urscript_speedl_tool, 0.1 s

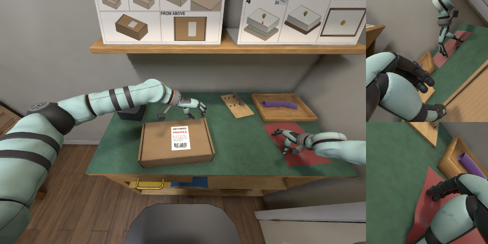R 459 527 285, 1 100 3, 3 -3 100, 81, tips 10 -11 103, 18 88 105, 4 89 105. L 61 393 342, 39 92 2, -92 39 -3, 29, tips 12 -19 104, 18 -60 105, 3 -60 105. Base. Head 0 43. Camera 538, 0 79 62, 100 0 0

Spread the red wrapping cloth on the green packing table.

speedl(in_tool([0.032, -0.003, 0.008, 0.00, 0.00, 0.00]), a=5) # right
rq_move(0) # right
set_thumb([0.011, 0.003, -0.008]) # right
set_index([0.000, 0.000, 0.000]) # right
set_middle([0.000, 0.000, 0.000]) # right
speedl(in_tool([0.000, 0.000, 0.000, 0.00, 0.00, 0.00]), a=5) # left
rq_move(164) # left
set_thumb([0.000, 0.000, 0.000]) # left
set_index([0.000, 0.000, 0.000]) # left
set_middle([0.000, 0.000, 0.000]) # left
set_base([0.000, 0.000, 0.00])
set_head([0.00, 0.00])
